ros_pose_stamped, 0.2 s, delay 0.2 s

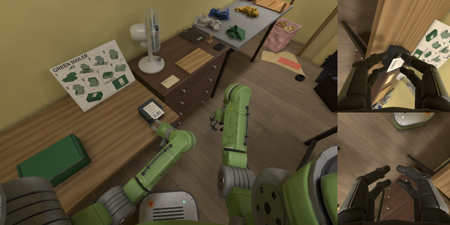R 448 -285 133, 1 1 -100, 15 99 1, 12, tips 19 -15 146, 18 14 146, -18 14 147, -18 -14 146. L 467 29 122, 61 41 -67, 24 71 66, 30, tips 18 23 146, 18 -22 147, -18 -23 147, -18 22 147. Base. Camera 102 -5 817, 55 -3 -84, -6 -100 0
right_pose: {position: {x: 0.4482, y: -0.2851, z: 0.1329}, orientation: {x: 0.074, y: 0.997, z: 0.003, w: 0.003}}
right_gripper: {position: 0.0124}
right_thumb: {thumb_x: 0.0188, thumb_y: -0.0145, thumb_z: 0.1464}
right_index: {index_x: 0.0184, index_y: 0.0139, index_z: 0.1464}
right_middle: {middle_x: -0.0184, middle_y: 0.0142, middle_z: 0.1465}
right_ring: {ring_x: -0.0184, ring_y: -0.0143, ring_z: 0.1465}
left_pose: {position: {x: 0.4675, y: 0.0286, z: 0.1218}, orientation: {x: 0.229, y: 0.886, z: 0.302, w: 0.267}}
left_gripper: {position: 0.0296}
left_thumb: {thumb_x: 0.0183, thumb_y: 0.0232, thumb_z: 0.1464}
left_index: {index_x: 0.0184, index_y: -0.0224, index_z: 0.1469}
left_middle: {middle_x: -0.0184, middle_y: -0.0227, middle_z: 0.1465}
left_ring: {ring_x: -0.0184, ring_y: 0.0224, ring_z: 0.1468}
base: {forward: 0.0000, left: 0.0000, turn_left: 0.000}

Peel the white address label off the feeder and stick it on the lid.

right_pose: {position: {x: 0.4341, y: -0.3344, z: 0.1300}, orientation: {x: 0.089, y: 0.996, z: -0.001, w: 0.000}}
right_gripper: {position: 0.0126}
right_thumb: {thumb_x: 0.0188, thumb_y: -0.0147, thumb_z: 0.1464}
right_index: {index_x: 0.0184, index_y: 0.0142, index_z: 0.1465}
right_middle: {middle_x: -0.0184, middle_y: 0.0140, middle_z: 0.1468}
left_pose: {position: {x: 0.4940, y: 0.0026, z: 0.1050}, orientation: {x: 0.295, y: 0.819, z: 0.415, w: 0.263}}
left_gripper: {position: 0.0299}
left_thumb: {thumb_x: 0.0183, thumb_y: 0.0225, thumb_z: 0.1472}
left_index: {index_x: 0.0184, index_y: -0.0227, index_z: 0.1470}
left_middle: {middle_x: -0.0184, middle_y: -0.0233, middle_z: 0.1473}
left_ring: {ring_x: -0.0184, ring_y: 0.0227, ring_z: 0.1469}
base: {forward: 0.0000, left: -0.0001, turn_left: 0.000}
